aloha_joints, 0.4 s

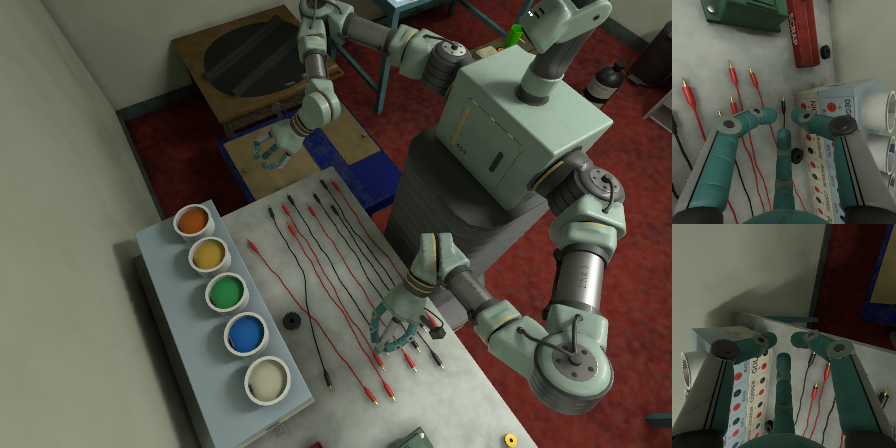R joints 97 66 -110 134 67 -98 -46, 504 -361 971, 66 -27 -71, -61 36 -70, 20, tips 0 -18 147, 16 9 146, -16 9 146. L joints 100 38 -114 135 86 -121 -13, 499 224 972, 64 30 -71, 64 30 71, 20, tips 0 18 147, 16 -9 147, -16 -9 147. Torso joints 367. Base. Camera 678 296 1788, -26 -40 -88, -86 51 2
[1.743, 0.657, -1.993, 2.349, 1.508, -2.106, -0.231, 0.14, 0.000, 0.018, 0.147, 0.016, -0.009, 0.147, -0.016, -0.009, 0.147, 1.689, 1.147, -1.920, 2.330, 1.162, -1.714, -0.795, 0.14, 0.000, -0.018, 0.147, 0.016, 0.009, 0.146, -0.016, 0.009, 0.146, 0.367, 0.000, 0.000, 0.000]

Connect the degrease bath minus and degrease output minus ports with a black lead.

[1.739, 0.656, -1.994, 2.348, 1.504, -2.106, -0.229, 0.14, 0.000, 0.018, 0.147, 0.016, -0.009, 0.147, -0.016, -0.009, 0.147, 1.703, 1.133, -1.943, 2.334, 1.188, -1.764, -0.817, 0.14, 0.000, -0.018, 0.146, 0.016, 0.009, 0.146, -0.016, 0.009, 0.146, 0.368, 0.000, 0.000, 0.000]
